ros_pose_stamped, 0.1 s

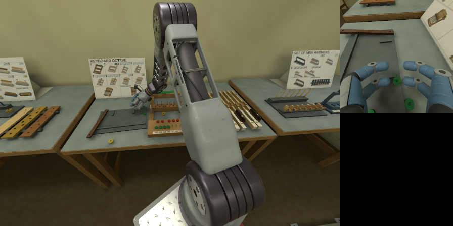R 947 -8 49, 41 65 -64, 84 -54 -1, 27, tips 18 -21 131, 18 21 131, -18 21 130, -18 -21 130. Base. Head -35 43. Camera 289 142 542, 60 -42 -68, -58 -82 0
pose: {position: {x: 0.9465, y: -0.0077, z: 0.0495}, orientation: {x: -0.795, y: -0.432, z: -0.373, w: 0.208}}
gripper: {position: 0.0266}
thumb: {thumb_x: 0.0184, thumb_y: -0.0212, thumb_z: 0.1307}
index: {index_x: 0.0184, index_y: 0.0214, index_z: 0.1306}
middle: {middle_x: -0.0184, middle_y: 0.0213, middle_z: 0.1304}
ring: {ring_x: -0.0184, ring_y: -0.0212, ring_z: 0.1305}
base: {forward: 0.0000, left: 0.0000, turn_left: 0.000}
head: {pan: -0.614, tilt: 0.742}

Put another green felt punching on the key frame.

pose: {position: {x: 0.9460, y: -0.0084, z: 0.0435}, orientation: {x: -0.794, y: -0.431, z: -0.374, w: 0.210}}
gripper: {position: 0.0263}
thumb: {thumb_x: 0.0184, thumb_y: -0.0213, thumb_z: 0.1308}
index: {index_x: 0.0184, index_y: 0.0215, index_z: 0.1306}
middle: {middle_x: -0.0184, middle_y: 0.0211, middle_z: 0.1303}
ring: {ring_x: -0.0184, ring_y: -0.0213, ring_z: 0.1304}
base: {forward: 0.0001, left: 0.0001, turn_left: 0.000}
